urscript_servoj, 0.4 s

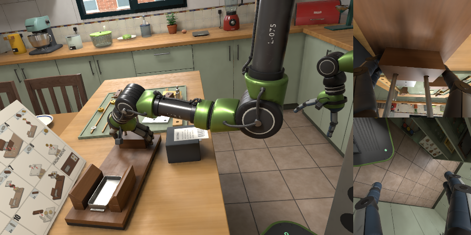R joints 3 -53 126 0 -88 0, 151 -224 856, 42 -2 -91, 91 -4 42, 126, tips 0 -75 146, 12 74 147, -12 74 147. L joints 30 -3 101 17 -54 -165, 512 373 914, 29 -34 -89, 76 65 0, 114, tips 0 66 145, 12 -65 147, -12 -65 147. Torso joints 737. Base. Camera -202 684 1386, 72 -51 -47, -63 -77 -11
servoj([0.0464, -0.9209, 2.2004, 0.0006, -1.5442, 0.0028]) # right
rq_move(0) # right
set_thumb([0.000, -0.075, 0.146]) # right
set_index([0.012, 0.074, 0.147]) # right
set_middle([-0.012, 0.074, 0.147]) # right
servoj([0.5307, -0.0549, 1.7642, 0.2922, -0.9344, -2.8755]) # left
rq_move(25) # left
set_thumb([0.000, 0.066, 0.145]) # left
set_index([0.012, -0.065, 0.147]) # left
set_middle([-0.012, -0.065, 0.147]) # left
set_torso([0.737])
set_base([0.000, 0.000, 0.0000])

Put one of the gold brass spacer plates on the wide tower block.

servoj([0.0453, -0.9210, 2.2003, 0.0006, -1.5437, 0.0039]) # right
servoj([0.5279, -0.0389, 1.9161, 0.2614, -1.0949, -2.8188]) # left
set_base([0.000, 0.000, 0.0001])
